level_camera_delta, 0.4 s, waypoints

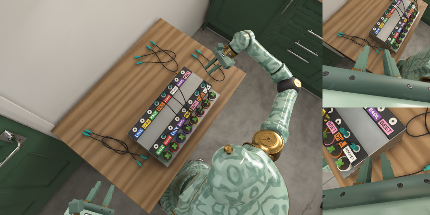R 282 908 515, -57 77 -29, -46 0 89, 20. L -134 658 -28, 18 70 69, 97 0 -25, 30. Base. Camera 1030, 5 95 32, 100 -5 0

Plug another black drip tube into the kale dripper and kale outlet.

R500500500 L500501500 B484481500
